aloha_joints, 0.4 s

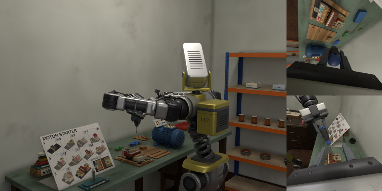R joints 81 57 -83 100 -37 44 -89, 481 -88 321, 13 92 -36, 93 1 36, 50. L joints 104 44 -102 125 -112 51 -164, 444 45 282, 47 -46 -75, 88 35 33, 32. Torso joints 468. Base. Camera -831 1449 717, 65 -75 -14, -76 -65 0
[1.812, 0.776, -1.776, 2.174, -1.948, 0.884, -2.867, 0.29, 1.412, 0.992, -1.447, 1.741, -0.639, 0.765, -1.551, 0.45, 0.468, 0.000, 0.000, 0.000]

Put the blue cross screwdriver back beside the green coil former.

[2.021, 0.861, -2.148, 2.169, -2.011, 0.351, -3.023, 0.21, 1.291, 0.825, -1.389, 1.539, -0.562, 0.969, -1.849, 0.45, 0.469, 0.000, 0.000, 0.000]
